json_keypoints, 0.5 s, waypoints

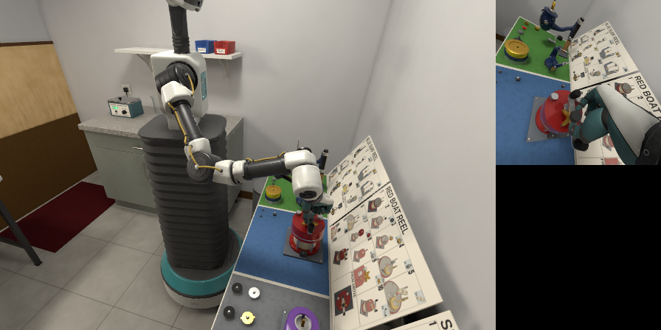R 509 -413 172, 0 0 -100, 63 78 0, 16, tips 15 25 124, 15 69 126, 7 43 74, -10 40 65, -21 39 58. Base. Camera 334 -1015 712, -6 86 -51, 100 8 2
{"arm": {"points": [508.5, -412.6, 291.5, 497.1, -427.2, 171.6, 519.9, -398.8, 171.5], "thumb": [14.7, 24.9, 124.1], "index": [15.0, 69.2, 125.8], "middle": [6.7, 43.5, 73.5], "ring": [-9.5, 40.1, 65.4], "little": [-21.4, 38.7, 58.2]}, "base": [0.0, 0.0, 0.000]}

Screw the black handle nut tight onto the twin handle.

{"arm": {"points": [508.8, -412.7, 292.5, 498.9, -427.1, 172.5, 519.0, -398.0, 172.6], "thumb": [14.8, 26.8, 124.1], "index": [15.0, 65.6, 125.3], "middle": [6.6, 43.5, 72.9], "ring": [-9.5, 40.1, 65.2], "little": [-21.4, 38.8, 59.9]}}
